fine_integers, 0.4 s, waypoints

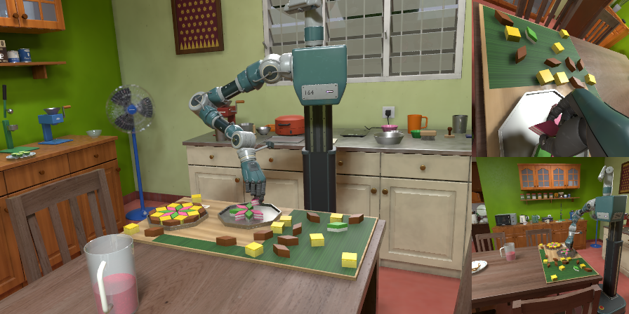R 305 -199 824, -9 -5 -99, 83 55 -10, 11, tips 15 29 124, 15 65 125, 6 43 72, -10 40 64, -21 39 58. Base. Camera 1658 109 1302, -94 -27 -22, -26 96 -6
30508,-19901,82370,-14617,-27203,1381,1062,1491,2860,12390,1493,6526,12517,622,4319,7184,-970,4010,6381,-2132,3947,5753,0,0,0

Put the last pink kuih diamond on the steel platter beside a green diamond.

30418,-20339,80570,-14841,-27945,1506,761,1495,3007,12341,1502,6388,12528,611,4311,7223,-976,4020,6424,-2111,3945,5743,-37,50,-2
